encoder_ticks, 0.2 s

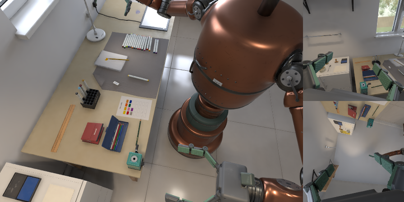R joints -6 57 49 94 -54 85 -79, 417 -503 504, 64 75 -18, -73 53 -42, 138. L joints 26 60 4 103 -72 50 -54, 615 254 512, 64 -75 -18, -76 -57 -32, 138. Torso joints 434. Camera 708 289 1027, -28 -42 -87, -83 55 0
1979,2692,2600,3116,1435,3012,1144,138,2338,2732,2089,3215,1225,2621,1432,138,434

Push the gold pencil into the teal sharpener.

1981,2687,2595,3115,1430,3012,1141,138,2334,2736,2077,3212,1233,2609,1422,138,442
